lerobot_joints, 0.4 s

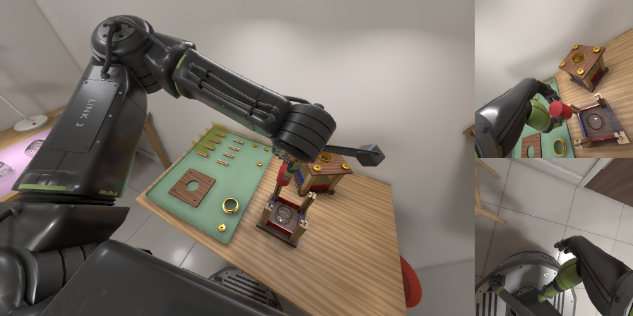R joints -35 14 -4 41 -93 9 -134, -64 -312 445, 37 52 -77, -37 -67 -64, 96, tips 15 -12 123, 21 106 124, 4 106 125, -13 107 122, -28 104 102. L joints 114 15 -97 121 74 -88 107, 386 -19 1091, 0 0 -100, -100 0 0, 31, tips 16 -22 124, 24 -67 126, 6 -69 125, -10 -42 56, -22 -42 51. Torso joints 457. Base. Head 19 48. Camera 94 24 1424, 63 22 -74, 32 -95 0
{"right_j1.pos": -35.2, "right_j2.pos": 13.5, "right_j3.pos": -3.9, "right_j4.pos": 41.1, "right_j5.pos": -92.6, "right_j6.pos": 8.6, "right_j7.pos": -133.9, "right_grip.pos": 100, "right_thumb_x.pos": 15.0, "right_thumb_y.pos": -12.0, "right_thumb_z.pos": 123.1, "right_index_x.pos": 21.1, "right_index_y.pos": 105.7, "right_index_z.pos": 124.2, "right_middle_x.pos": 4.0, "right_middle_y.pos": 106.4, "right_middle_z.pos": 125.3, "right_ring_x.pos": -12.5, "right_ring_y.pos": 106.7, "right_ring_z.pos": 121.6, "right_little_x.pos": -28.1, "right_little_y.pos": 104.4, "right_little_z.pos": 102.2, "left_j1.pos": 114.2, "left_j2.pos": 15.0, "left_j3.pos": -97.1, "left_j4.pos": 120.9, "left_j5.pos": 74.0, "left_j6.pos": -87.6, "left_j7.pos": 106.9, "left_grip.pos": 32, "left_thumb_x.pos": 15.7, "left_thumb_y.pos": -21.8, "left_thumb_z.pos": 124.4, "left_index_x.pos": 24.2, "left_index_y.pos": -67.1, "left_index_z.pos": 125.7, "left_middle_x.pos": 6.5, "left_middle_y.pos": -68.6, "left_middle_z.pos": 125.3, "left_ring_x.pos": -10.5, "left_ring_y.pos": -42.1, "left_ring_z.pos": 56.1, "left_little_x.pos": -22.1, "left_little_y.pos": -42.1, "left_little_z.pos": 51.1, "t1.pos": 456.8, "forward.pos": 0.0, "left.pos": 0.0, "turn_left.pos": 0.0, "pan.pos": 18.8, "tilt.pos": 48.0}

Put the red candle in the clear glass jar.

{"right_j1.pos": -35.1, "right_j2.pos": 13.4, "right_j3.pos": -3.8, "right_j4.pos": 40.9, "right_j5.pos": -92.4, "right_j6.pos": 8.6, "right_j7.pos": -134.4, "right_grip.pos": 100, "right_thumb_x.pos": 14.9, "right_thumb_y.pos": -12.0, "right_thumb_z.pos": 123.1, "right_index_x.pos": 21.1, "right_index_y.pos": 105.6, "right_index_z.pos": 124.3, "right_middle_x.pos": 3.9, "right_middle_y.pos": 106.3, "right_middle_z.pos": 125.3, "right_ring_x.pos": -12.6, "right_ring_y.pos": 106.7, "right_ring_z.pos": 121.6, "right_little_x.pos": -28.2, "right_little_y.pos": 104.3, "right_little_z.pos": 102.2, "left_j1.pos": 113.4, "left_j2.pos": 5.7, "left_j3.pos": -96.2, "left_j4.pos": 119.2, "left_j5.pos": 75.0, "left_j6.pos": -89.9, "left_j7.pos": 114.2, "left_grip.pos": 17, "left_thumb_x.pos": 17.1, "left_thumb_y.pos": -36.9, "left_thumb_z.pos": 121.3, "left_index_x.pos": 22.9, "left_index_y.pos": -58.8, "left_index_z.pos": 123.7, "left_middle_x.pos": 6.3, "left_middle_y.pos": -61.4, "left_middle_z.pos": 123.1, "left_ring_x.pos": -10.7, "left_ring_y.pos": -42.4, "left_ring_z.pos": 55.8, "left_little_x.pos": -21.7, "left_little_y.pos": -42.1, "left_little_z.pos": 51.2, "t1.pos": 457.1, "forward.pos": 0.1, "left.pos": -0.1, "turn_left.pos": 0.0, "pan.pos": 18.8, "tilt.pos": 48.0}
